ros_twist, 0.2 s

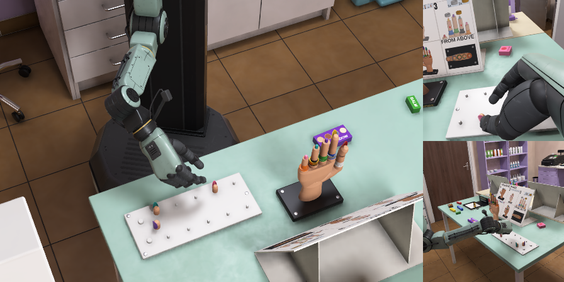R 543 209 88, -19 68 -71, 97 26 0, 12, tips 20 34 149, 21 79 151, 8 52 89, -13 48 80. Base. Camera 1562 367 1562, -60 -8 -79, -14 99 1

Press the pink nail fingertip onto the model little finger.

twist: {linear: {x: 0.005, y: -0.020, z: -0.077}, angular: {x: 0.00, y: 0.00, z: 0.00}}
gripper: {position: 0.013}
thumb: {thumb_x: 0.000, thumb_y: 0.000, thumb_z: 0.000}
index: {index_x: 0.000, index_y: 0.000, index_z: 0.000}
middle: {middle_x: 0.000, middle_y: 0.000, middle_z: 0.000}
ring: {ring_x: 0.000, ring_y: 0.000, ring_z: 0.000}
cmd_vel: {linear: {x: 0.000, y: 0.000}, angular: {z: 0.00}}
